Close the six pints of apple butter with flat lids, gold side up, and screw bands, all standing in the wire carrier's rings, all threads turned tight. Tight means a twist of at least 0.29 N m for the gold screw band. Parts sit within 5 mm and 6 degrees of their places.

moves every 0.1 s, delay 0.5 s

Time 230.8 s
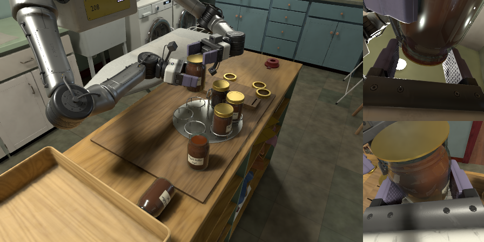C539 R511606447598516485485500401072e421596386 L508585448419499441559500419073e531587556

L536529524515499487500
L537531523515499487500
L537532523514498486500e506484506
L537532523514498486500
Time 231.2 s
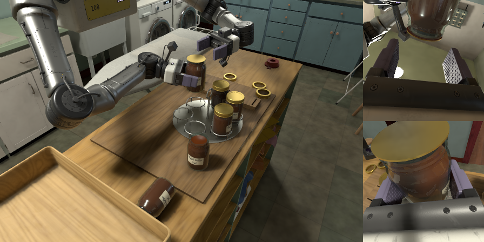C539 R511606447598516485485500401072e421596386 L520586456420518442560504420073e535577562

L537532524514498486500
L537532524515497486500
L537531524514497486500
L537531524514497486500
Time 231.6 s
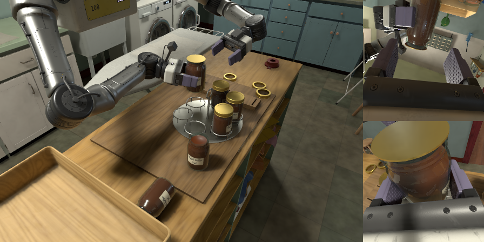C539 R511606447598516485485500401072e421596386 L535598466427544447562510422082e538570566

L538531523514497485500
L538531523514497485500
L538530524513497485500
L538530524513496485500e503496494
